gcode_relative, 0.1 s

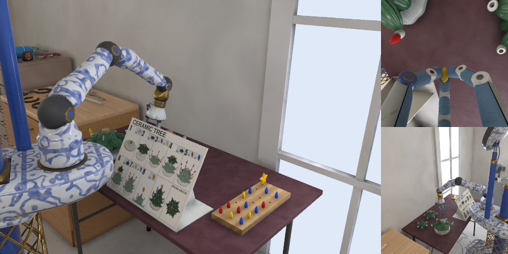R 464 325 858, -28 0 -96, 90 -36 -26, 9, tips 0 -13 147, 12 6 146, -10 6 146. Base. Camera 30 -1147 1514, 37 85 -37, 92 -39 1

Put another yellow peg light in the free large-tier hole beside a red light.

G91 G1 X-7.5 Y22.1 Z0.3 A0.0 B0.7 C0.0 S0.0
M100 (thumb) 0.0 1.3 -0.1
M100 (middle) -0.1 -0.9 -0.1
